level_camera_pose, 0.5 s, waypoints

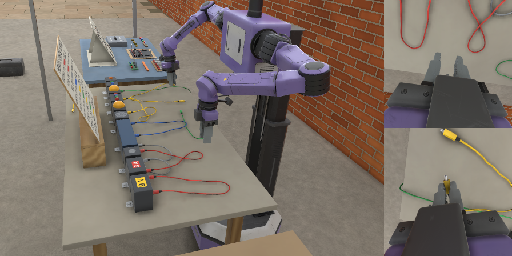R -78 689 1809, 13 98 -12, -67 0 -74, 11. L 81 622 1087, 0 100 0, -30 0 95, 30. Base. Camera 1569, 2 47 88, 100 -5 0
R480672702513598488433500426011 L520655522500600500470500595030 B500500500

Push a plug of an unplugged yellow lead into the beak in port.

R455672705499598483400499500000
